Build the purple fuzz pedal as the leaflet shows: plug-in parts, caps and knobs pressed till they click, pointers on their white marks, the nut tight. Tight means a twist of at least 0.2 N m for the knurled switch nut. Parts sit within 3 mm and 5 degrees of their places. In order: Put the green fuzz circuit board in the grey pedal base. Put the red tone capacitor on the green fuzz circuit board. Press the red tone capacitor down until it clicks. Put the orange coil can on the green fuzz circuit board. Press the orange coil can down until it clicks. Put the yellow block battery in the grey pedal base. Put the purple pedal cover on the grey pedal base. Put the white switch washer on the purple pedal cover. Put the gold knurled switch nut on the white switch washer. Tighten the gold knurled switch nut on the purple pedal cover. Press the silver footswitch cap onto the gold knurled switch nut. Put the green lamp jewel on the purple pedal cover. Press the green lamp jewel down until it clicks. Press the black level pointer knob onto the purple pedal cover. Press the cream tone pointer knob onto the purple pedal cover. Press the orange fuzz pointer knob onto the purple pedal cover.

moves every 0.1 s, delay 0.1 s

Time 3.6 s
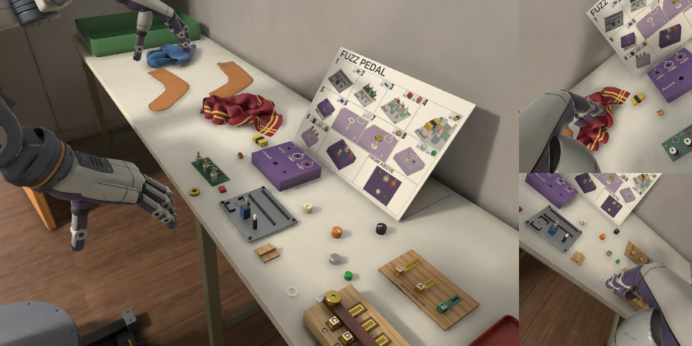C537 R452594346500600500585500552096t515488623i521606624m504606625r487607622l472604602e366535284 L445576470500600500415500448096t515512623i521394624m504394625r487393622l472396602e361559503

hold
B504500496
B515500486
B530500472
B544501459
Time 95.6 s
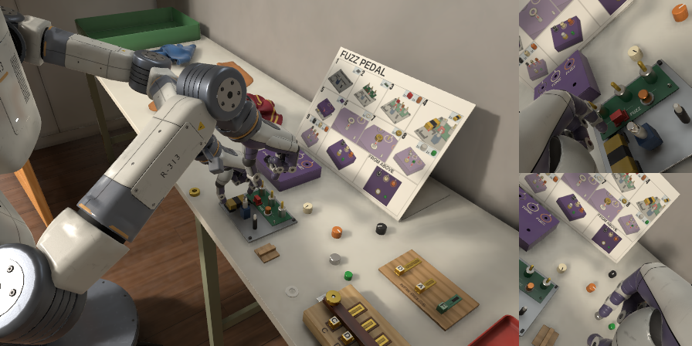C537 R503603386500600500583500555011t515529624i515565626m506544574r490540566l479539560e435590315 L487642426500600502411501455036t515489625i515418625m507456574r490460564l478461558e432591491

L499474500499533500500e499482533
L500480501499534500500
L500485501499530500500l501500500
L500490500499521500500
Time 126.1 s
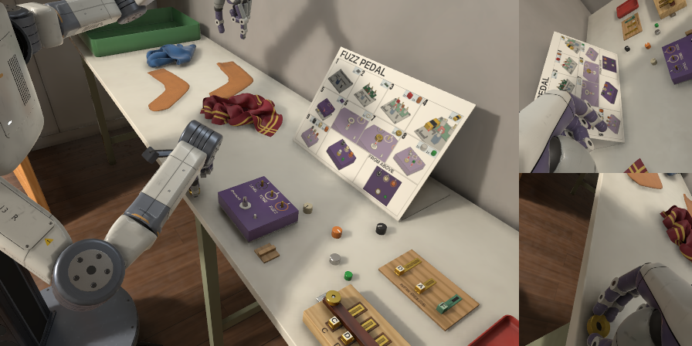C537 R460649439500600500471500596018t516529624i523562625m506563625r490540562l479539556e435618346 L482576508500600500422500562038t515489624i515417626m507456574r490460566l479461560e402570554

R526476484500468500500i499493498r500500497l500500498
R534478479500458500500t501515496m500492497r500500497l500500498
R537480477500454501500t501517495i499492498m500491497l500500498
R537480477500452501500t501519494r500501498l500501498e526458537
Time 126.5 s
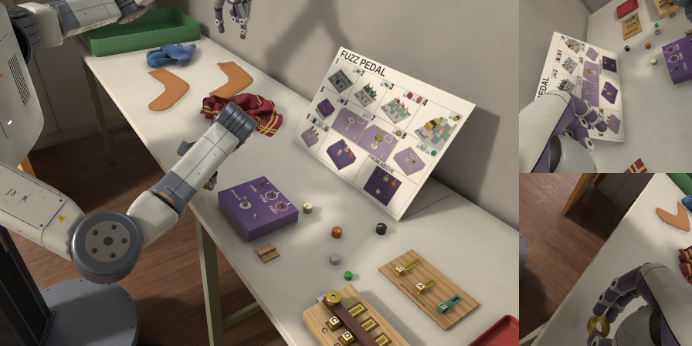C537 R472640431500600500428500569018t516529624i523562625m506563625r490540559l479540554e445607354 L483576508500600500422500562038t515489624i515417626m507456574r490460566l479461560e402570554

R537480477500452500500r500501498l500501498e527445537
R536481477500454500500i499492497m500490496e522439537
R536483477499455500500r500501499l500501499e515439542
R529492482499464499500e509455539
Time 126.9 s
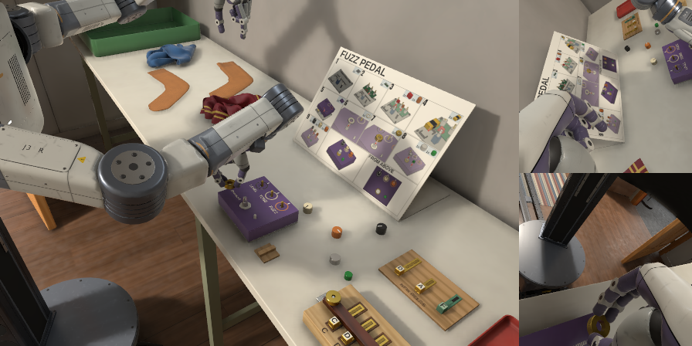C537 R487633422499600501401499511018t516529624i524561625m506563625r490541557l478541552e453585370 L483575508500600500422500562038t515489624i515417626m507456574r490460566l479461560e402569554

R520503488499476499500e502475529
R510509492499487500500r499501499e500491518
hold
R501501499
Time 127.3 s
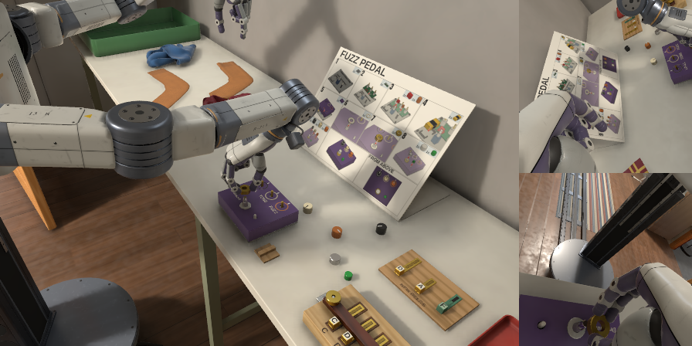C537 R492635419499600500401499488018t516529624i524561625m506563625r490542556l478541551e454578378 L483575508500600500422500562038t515489624i515417626m507456574r490460566l479461560e402570554

R500500500500500499500
hold
hold
hold
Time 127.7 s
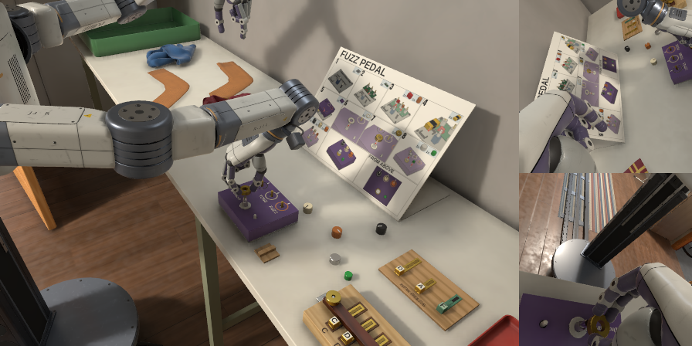C537 R492635419500600500401500488018t516529624i524561625m506563625r490542556l478541551e454578377 L483576508500600500422500562038t515489624i515417626m507456574r490460566l479461560e402570554

R500500498
R500500497
R500501496
R500501495
R500501495
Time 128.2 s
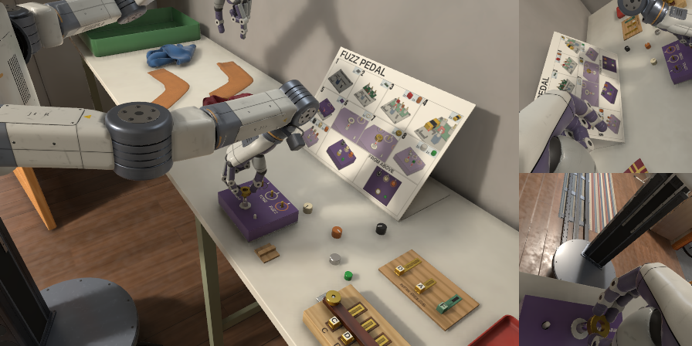C537 R492635417500600500401500488018t516529624i524561625m506563625r490542556l478541551e454578376 L482576508500600500422500562038t515489624i515417626m507456574r490460566l479461560e402570554

R500501496
R500503498
R500504499
R500505500
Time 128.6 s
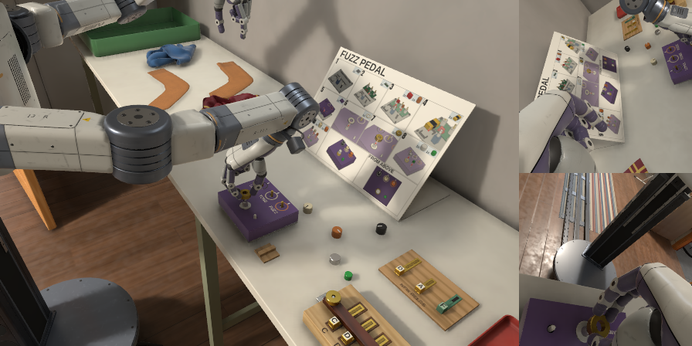C537 R492636416500600500401500488018t516529624i524561625m506563625r490542556l478541551e454579375 L482576508500600500422500562038t515489624i515417626m507456574r490460566l479461560e402570554

R500505500t500518495r500501500
R500505500
R500505500
R500505500
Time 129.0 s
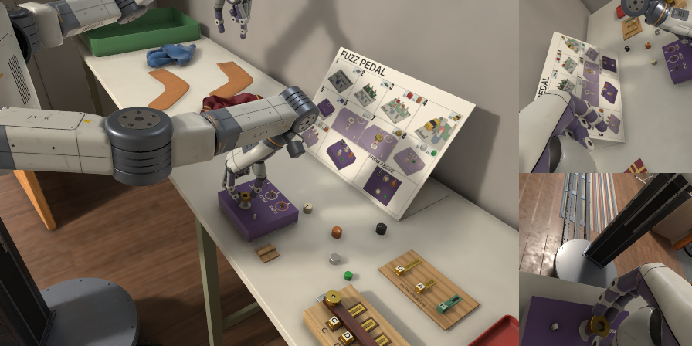C537 R492638416500600500401500488018t515529624i524561625m506563625r490543556l478541551e454580375 L483576508500600500422500562038t515489624i515417626m507456574r490460566l479461560e402570554

R500506500
R500506500
R500505500
R500505500
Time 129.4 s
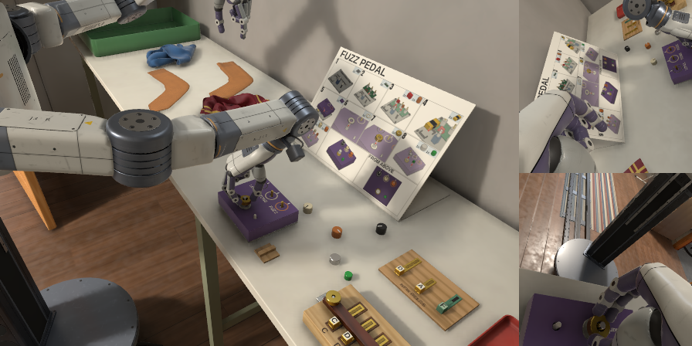C537 R492640416500600500401500488018t515529624i524561625m506563625r490543556l478541551e454581376 L483576508500600500422500562038t515489624i515417626m507456574r490460566l479461560e402570554

R500505500
R500505500
R500505500
R500500500
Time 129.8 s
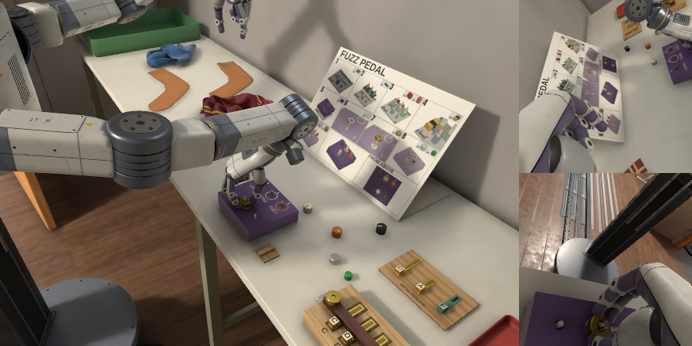C537 R492641416500600500401500488018t515529624i524561625m506563625r490543556l478541551e454582376 L482575508500600500422500562038t515489624i515417626m507456574r490460566l479461560e402570554

hold
hold
hold
hold
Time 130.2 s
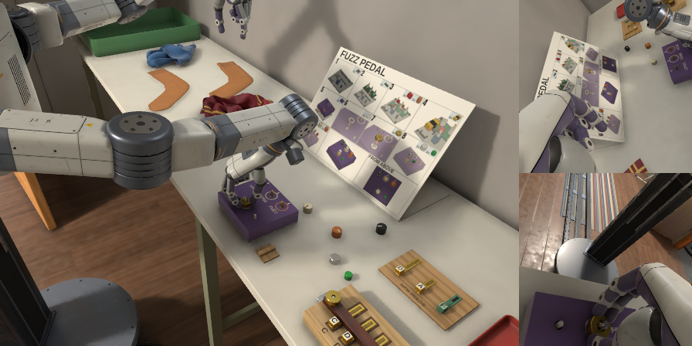C537 R492641416500600500401500488018t515529624i524561624m506563625r490543556l478541551e454582375 L482576508500600500422500562038t515489624i515417626m507456574r490460566l479461560e402570554

hold
R500501500500522500500
R500501500500544500500t501517494i499494498m500491496
R500501500500556500500t501515495e497510448
R501500500500557500500t501514496i499495499m500492497
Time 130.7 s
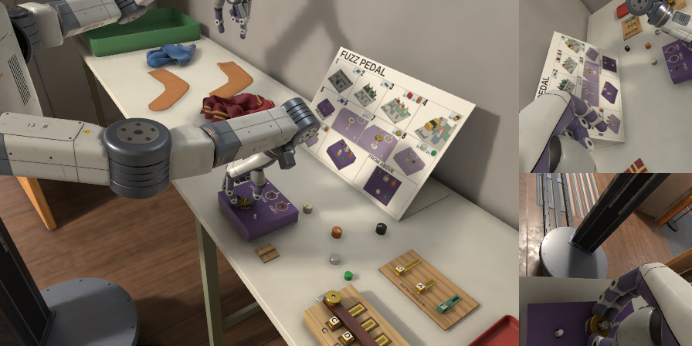C537 R492641416500600500403500526018t515529624i524561625m507563625r490543556l478541551e453584364 L482575508500600500422500562038t515489624i515417626m507456574r490460566l479461560e402570554

R501500500500558500500t501513497e488508438
R501500499501557500500m499492497
R501501499501557500500t501512497e481502442
R501501499501557499500
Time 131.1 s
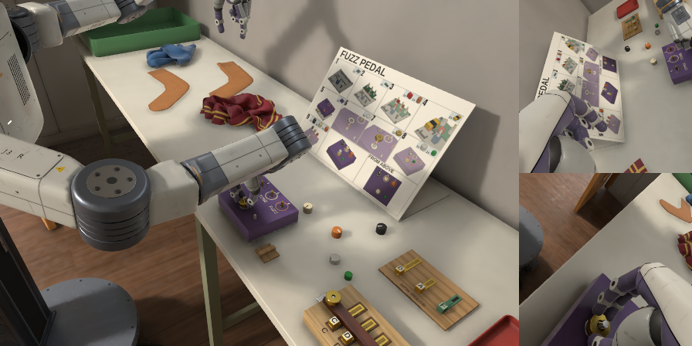C537 R492641416500600499451501587018t515529624i524562625m507564625r490543556l478541551e447587340 L482575508500600500422500562038t515489624i515417626m507456574r490460566l479461560e402570554

R501501499501552499500t501511497
R501501499501549499500e485488466
R501500499500545500500
R501500499500542500500
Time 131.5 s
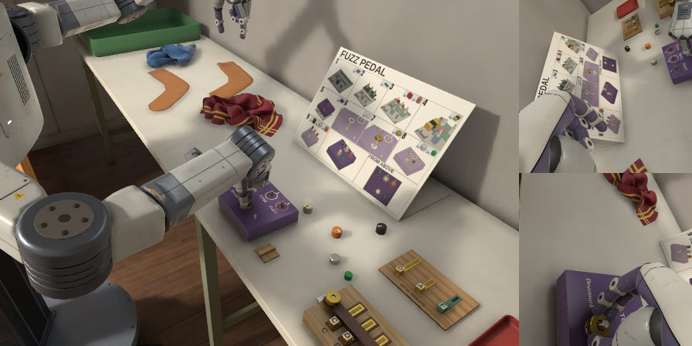C537 R492641416500600499520501598018t515529624i524562625m506564625r490543556l478541551e442583326 L482576508500600500422500562038t515489624i515417626m507456574r490460566l479461560e402570554

R500501498500540500500e495495491
R500501498500540499500
R500501498500541499500
R500501499500542499500
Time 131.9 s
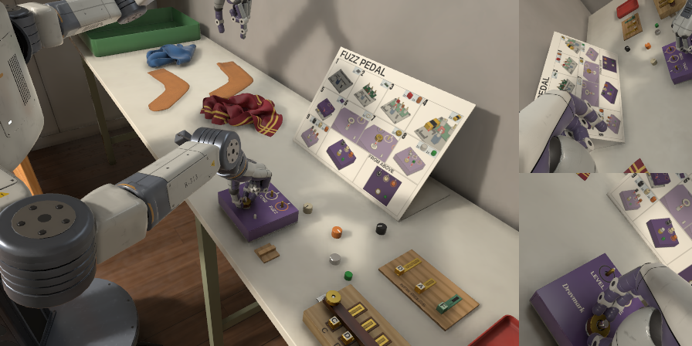C537 R492641416500600500569500572018t515529624i524562625m506564625r490543556l478541551e440582324 L483575508500600500422500562038t515489624i515417626m507456574r490460566l479461560e402570554

R500501499499548500500
R500501499499553500500
R500501499499557500500e517510537
R500501499499557500500
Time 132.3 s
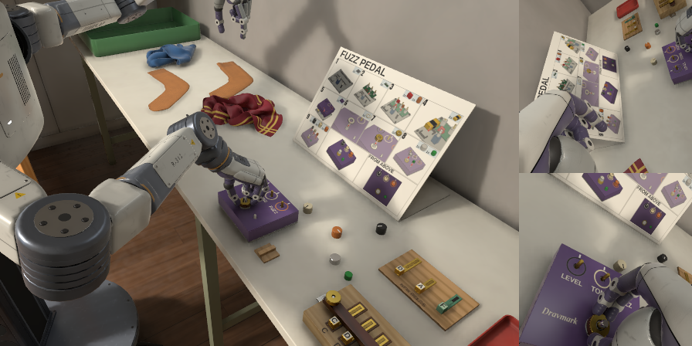C537 R492641416500600501599500512018t515529624i524562625m506564625r490543556l478541551e445587334 L483576508500600500422500562038t515489624i515417626m507456574r490460566l479461560e402570554

R500501499499557500500
R500501499499557500500e513511550
R499501499499557500500e513495548
R499501499499556501500e514479549
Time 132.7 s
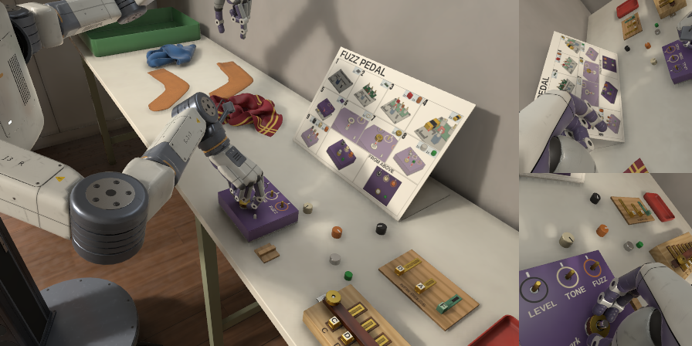C537 R492641416500600501578500438018t516529624i524562625m506563625r490543556l478541551e451589354 L483576508500600500422500562038t515489624i515417626m507456574r490460566l479461560e402570554

R499501499499556501500e511472544
R499500499499554500500e508473542
R499500500499537500500e503481526
R499500500500517500500
